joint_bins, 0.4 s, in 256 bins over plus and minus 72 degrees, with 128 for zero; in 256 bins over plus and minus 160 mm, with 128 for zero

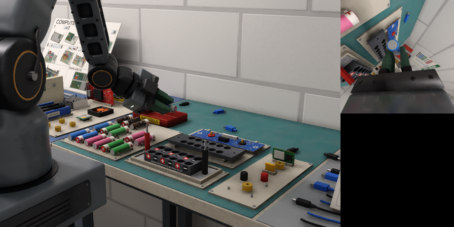R joints -20 37 120 -109 46 30, 549 39 909, 69 -48 -55, 69 19 70, 16. Torso joints 515. Base. Camera -319 -603 1213, 78 56 -29, 58 -81 -1

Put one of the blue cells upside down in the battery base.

135 128 122 153 135 167 0 128 128 128 128
